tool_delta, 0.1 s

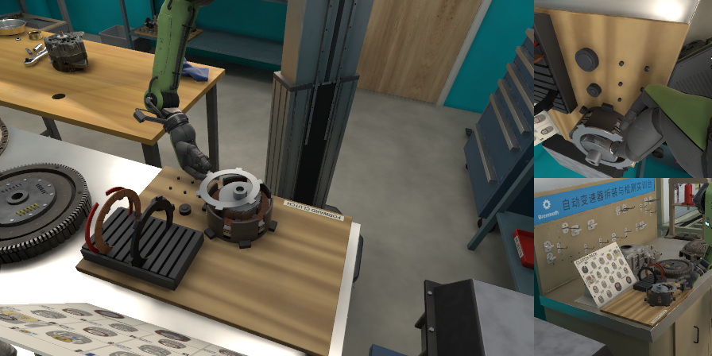R -111 532 616, 69 -6 -72, 3 100 -5, 11, tips 15 28 124, 15 65 126, 6 44 74, -10 40 66. Base. Camera 617, 5 66 75, 100 -7 0

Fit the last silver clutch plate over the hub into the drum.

R501502511500501500500t500500500i500501500m500500500r500500501 B500500500
